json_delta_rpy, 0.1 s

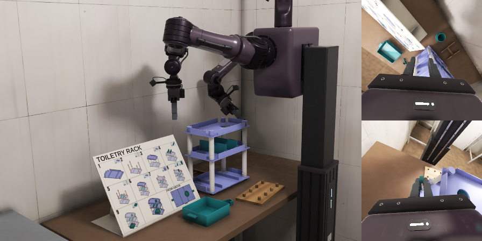R 319 -131 269, -78 9 -62, -20 90 39, 9. L 415 270 349, 0 -1 -100, 61 -79 0, 34. Base. Camera -673 1607 685, 61 -77 -20, -79 -62 -3

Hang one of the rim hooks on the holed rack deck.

{"right": {"position": {"x": 1.4, "y": 10.6, "z": 14.6}, "rotation": {"roll": -5.8, "pitch": 1.2, "yaw": -3.9}, "grip": 0.00}}
